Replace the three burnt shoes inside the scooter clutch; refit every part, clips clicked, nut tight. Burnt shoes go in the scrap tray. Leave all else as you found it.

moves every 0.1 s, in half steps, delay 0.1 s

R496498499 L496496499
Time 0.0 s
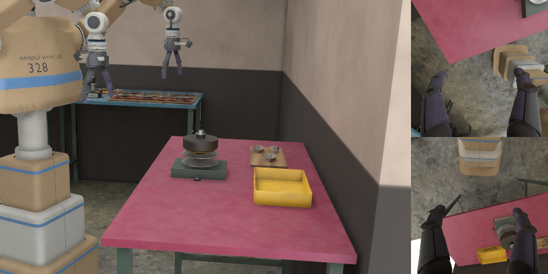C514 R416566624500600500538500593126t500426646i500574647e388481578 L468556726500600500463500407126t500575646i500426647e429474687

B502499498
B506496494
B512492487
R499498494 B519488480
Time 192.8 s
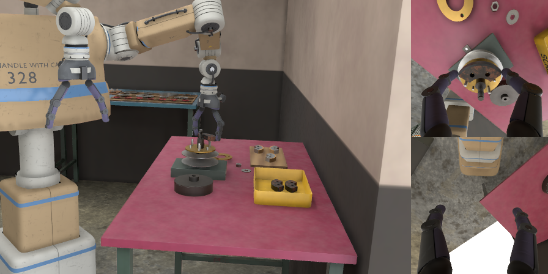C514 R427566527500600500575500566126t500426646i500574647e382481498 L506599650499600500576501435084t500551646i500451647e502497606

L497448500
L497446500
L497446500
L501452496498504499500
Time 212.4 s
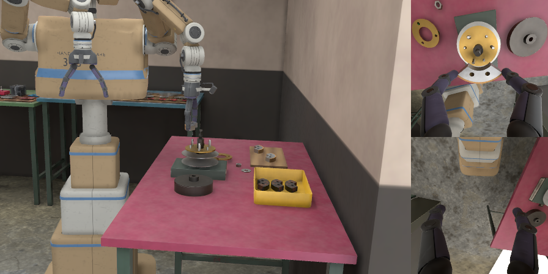C514 R400566638500600500599500510126t500426646i500574647e347481640 L492595644500600501483501402084t500551646i500451647e453484648

L499538504
L497518503
hold
hold
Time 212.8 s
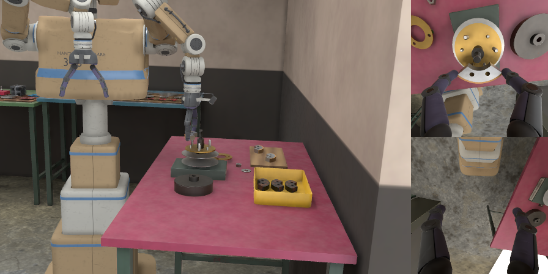C514 R400566637500600500599500510126t500426646i500574647e347481640 L492599644500600501483500402084t500551646i500451647e455488646

hold
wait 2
L500496503
hold
hold
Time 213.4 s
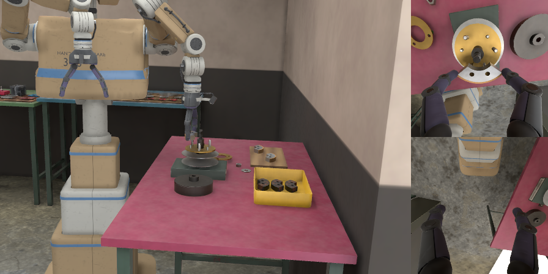C514 R400566638500600500599500510126t500426646i500574647e347481640 L492599644500600500483500402084t500551646i500451647e455488645

L499496502
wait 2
L497500503499502502500
L499504504499502504500
L499506504e520504498
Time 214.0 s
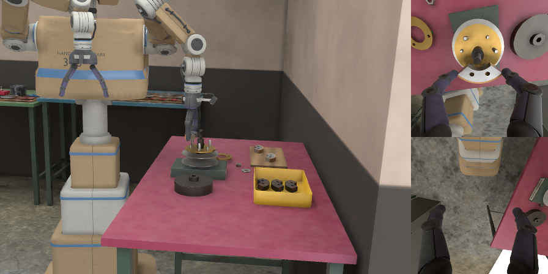C514 R400566638500600500599500510126t500426646i500574647e347481640 L492600644498600500482500402084t500551646i500451647e456488645

L499506504
L497506503
L497506503
L497508503
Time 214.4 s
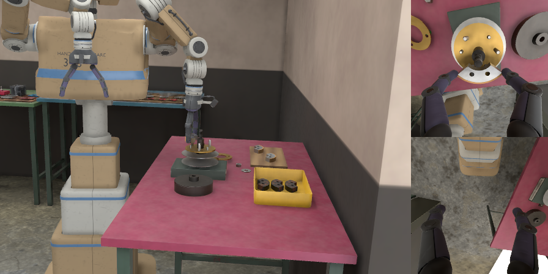C514 R400566638500600500599500510126t500426646i500574647e347482640 L492602644498600500482500402084t500551646i500451647e458489645

L499508502
L499508502
L499508502
L499508502
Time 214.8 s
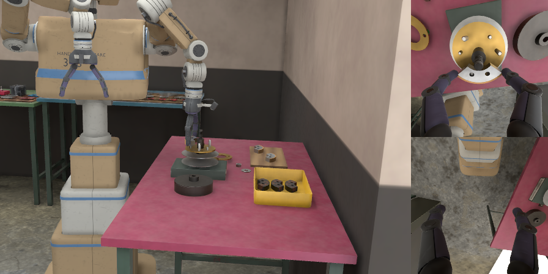C514 R400566638500600500599500510126t500426646i500574647e347482640 L492605644498600500482500402084t500551646i500451647e459492643

L499506502
L499506502
L499506502
L499504502
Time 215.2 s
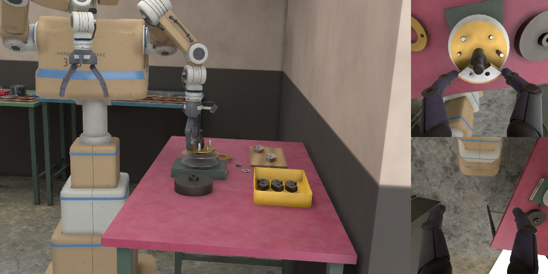C514 R400566638500600500599500510126t500426646i500574647e347482640 L492607644498600500482500402084t500551646i500451647e459494643

hold
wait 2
L497496500t500495500i500507500
Lt500499500i500501500
L499496502t500502500i500498500
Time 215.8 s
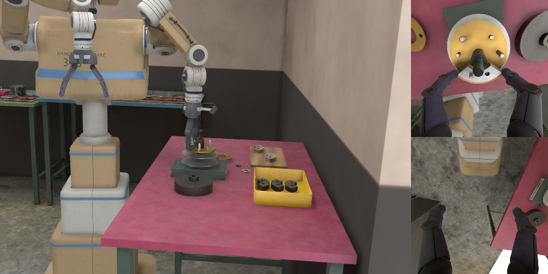C514 R400566638500600500599500510126t500426646i500574647e347482640 L492607644498600500482500402085t500551646i500450647e459494642

Lt500504500i500497500
Lt500505500i500495500
hold
hold
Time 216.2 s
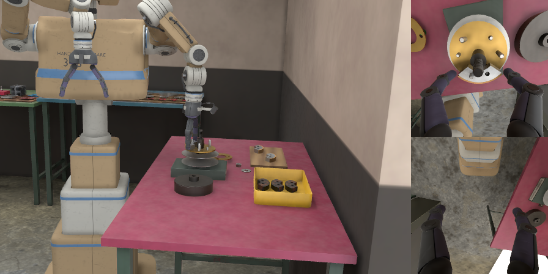C514 R400566638500600500599500510126t500426646i500574647e347482640 L493607644498600500482500402095t500556646i500445647e459494642

Li500499500
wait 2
L497488503
L497466503
L499444502
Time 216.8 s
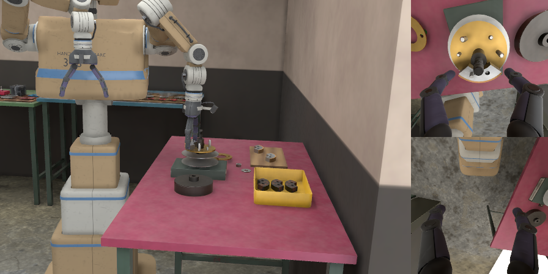C514 R400566637500600500599500510126t500426646i500574647e347482640 L493605644498600500482500402096t500556646i500444647e459492643

L500432503
L518432512e506450528
L555444534e545458524
L591466554e583478516
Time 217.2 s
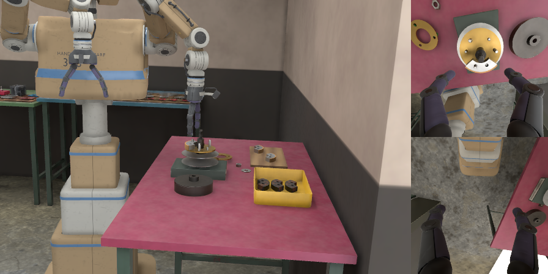C514 R400566638500600500599500510126t500426646i500574647e347481640 L498592647498600500482499402096t500556646i500444647e461482649

L612492566e608500511
L621514570501500498500e620520508
L622528572e625536515
L619536572e623546523
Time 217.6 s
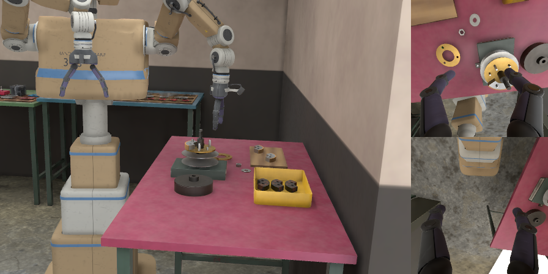C514 R400566637500600500599500510126t500426646i500574647e347481640 L523594661498600500482500402096t500556646i500444647e485484652

L615542571500500497500e615552533
L616544570e612556543
L614548565e605562552
L613552564499500494500e597568561
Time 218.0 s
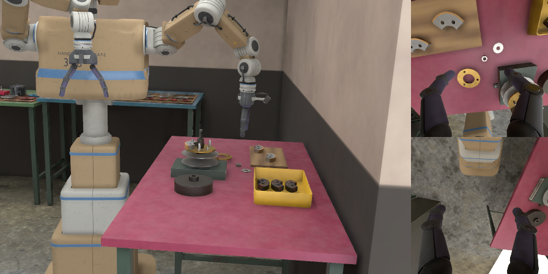C514 R400566638500600500599500510126t500426646i500574647e347481640 L547604675498600500482500402096t500556646i500444647e510496662

L607556562
L596556556
L572550541
L544536526
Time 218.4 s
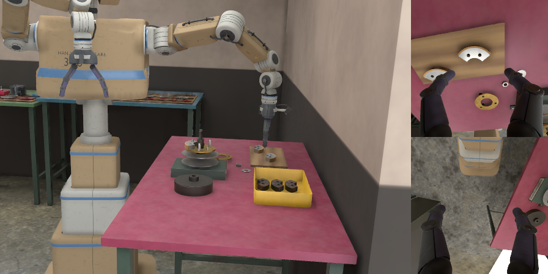C514 R400566638500600500599500510126t500426646i500574647e346481640 L567616687499600501481500402096t500556646i500444647e525510676

L518516510
hold
hold
hold
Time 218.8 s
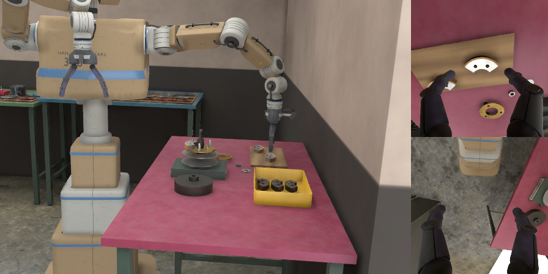C514 R400566637500600500599500510126t500426646i500574647e346481640 L570618688500600500482500402096t500556646i500444647e527513678

hold
hold
L496498502
L494498501
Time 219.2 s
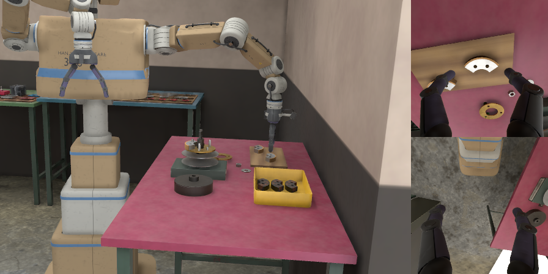C514 R400566638500600500599500510126t500426646i500574647e347481640 L570619688500600500482500402096t500556646i500444647e527513678

hold
L497496500
hold
hold
L497514500
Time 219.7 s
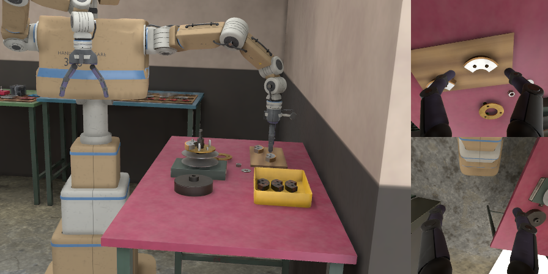C514 R400566638500600500599500510126t500426646i500574647e347481640 L570619688500600500482500402096t500556646i500444647e527513678

L497534497500502500500t500498500i500502500
L498544499t500495500i500505500
L498542499t500498500i500502500
L497528500t500497500i500504500
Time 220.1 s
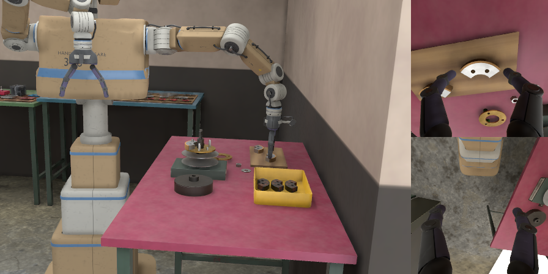C514 R400566637500600500599500510126t500426646i500574647e347481640 L570628687499600500481500402089t500553646i500447647e528519679

Lt500501500i500499500
hold
hold
hold
L497496500500502500500
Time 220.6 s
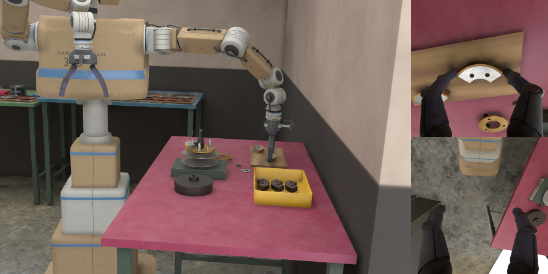C514 R400566637500600500599500510126t500426646i500574647e347481640 L570629687500600500481500402091t500554646i500447647e528521680

hold
hold
L497496503
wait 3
Lt500495500i500505500
hold
Lt500495500i500505500
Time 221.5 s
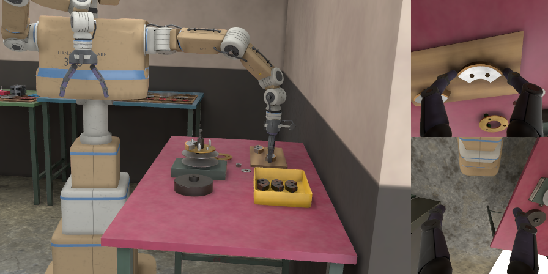C514 R400566638500600500599500510126t500426646i500574647e347481640 L570629687500600500480500402085t500551646i500450647e528521680

Lt500499500i500502500
Lt500496500i500508500
Lt500493500i500512500
hold
Lt500491500i500512500
Li500512500
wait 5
L496494502
hold
hold
L488474495500496500500
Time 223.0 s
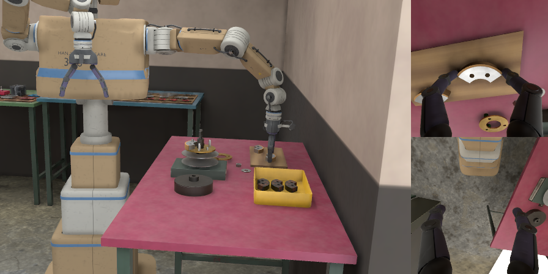C514 R400566638500600500599500510126t500426646i500574647e347481640 L570629687500600500480500402084t500551646i500451647e528521679

L472452487500488500500
L443434469500474500500
L419424454500462500500e449412443
L404418447500456500500e435406444
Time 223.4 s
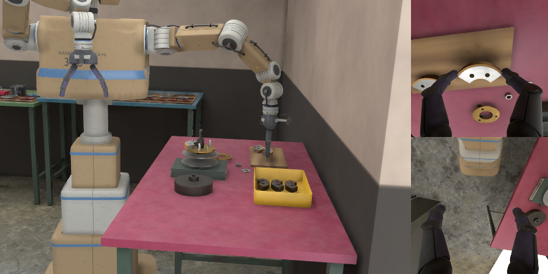C514 R400566638500600500599500510126t500426646i500574647e346481640 L562620683500600500493500400084t500550646i500451647e521507670

L398422445500452500500e425410449
L396428443502450501500e419418457
L393428438500448503500e410420465
L390430438500448503500e403426473
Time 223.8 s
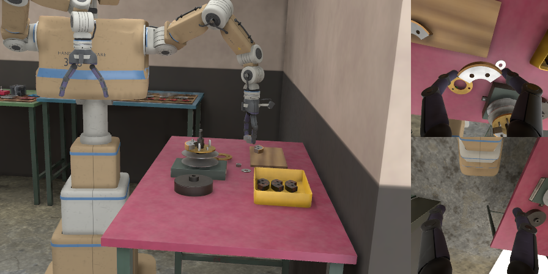C514 R400566638500600500599500510126t500426646i500574647e347482640 L538602669501600500532499405084t500551646i500451647e503488660

L392434440502450501500e400432483
L392436440502450501500
L392444440500450503500
L404464447499456502500e403480483
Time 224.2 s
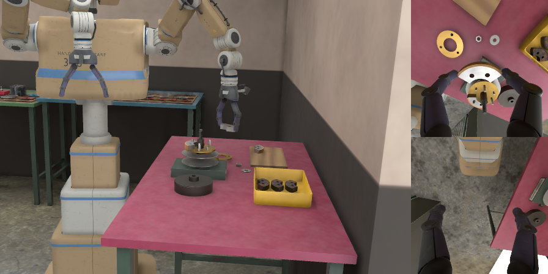C514 R400566637500600500599500510126t500426646i500574647e347482640 L519591657501600500560500420084t500550646i500451647e481475658

L426490458499466502500e420512468
L458520476500480503500e456538459
L484540492e489554457
L497548500e502556460
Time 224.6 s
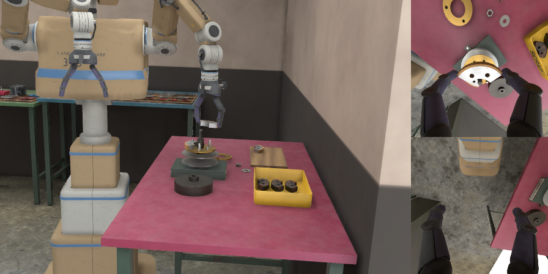C514 R400566637500600500599500510126t500426646i500574647e347481640 L506593649500600500576500435084t500551646i500451647e469480650

L499544504
L497526503
hold
hold
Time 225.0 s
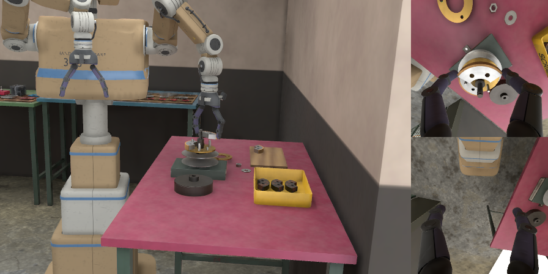C514 R400566638500600500599500510126t500426646i500574647e347481640 L506600649500600500576500435084t500551646i500451647e471487646

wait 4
L499496502
hold
hold
hold
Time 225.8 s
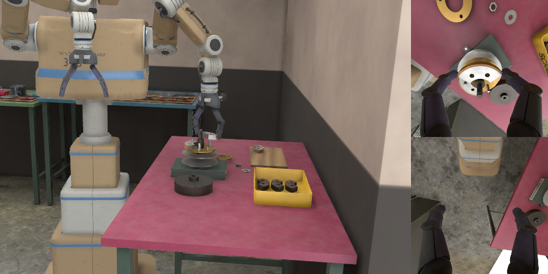C514 R400566638500600500599500510126t500426646i500574647e347481640 L507600649500600500576500435084t500551646i500451647e471487647

L497496503501498498500
L497498503503498497500e486512491
L497502503e485520487
L496506502e487522487
L499506502
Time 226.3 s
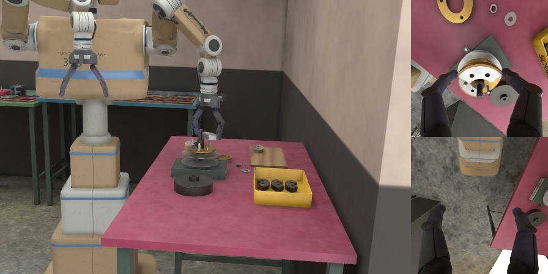C514 R400566637500600500599500510126t500426646i500574647e347482640 L507601650501600501576500435084t500551646i500451647e468490645

L499506502
L497506503
L497508503
L499508502
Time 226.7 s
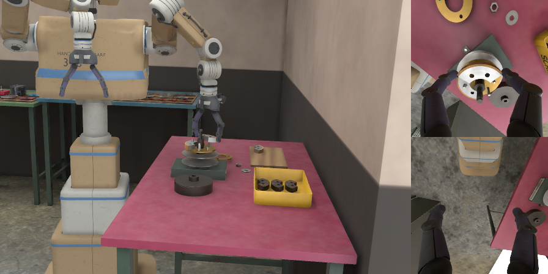C514 R400566638500600500599500510126t500426646i500574647e347481640 L506603650501600501576500435084t500550646i500450647e469492644

L499508502
L499506502
L497506503
L497508503
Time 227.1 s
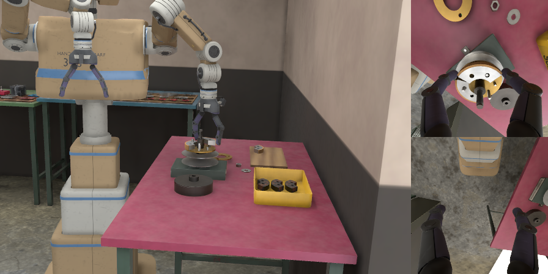C514 R400566637500600500599500510126t500426646i500574647e347481640 L506605649501600501576500435084t500550646i500450647e469494643

L499508502e496520492
L499504502
hold
hold
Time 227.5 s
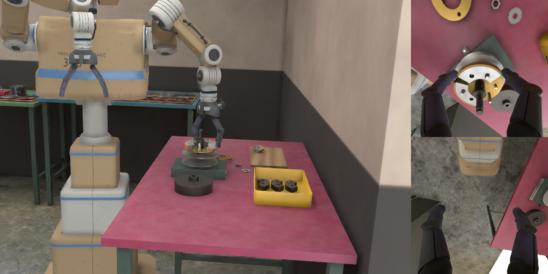C514 R400566637500600500599500510126t500426646i500574647e347482640 L507607649501600501576500435084t500550646i500450647e469496642

L497498503t500494500i500510500
Lt500498500i500503500
Lt500501500i500499500
Lt500503500i500497500
Lt500505500i500495500
Lt500505500i500495500
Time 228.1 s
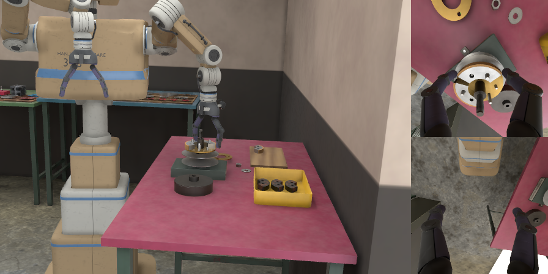C514 R400566638500600500599500510126t500426646i500574647e347482640 L506608650501600501576500435089t500553646i500448647e469497642

L499496502t500503500i500497500
hold
L499492502
L497474503
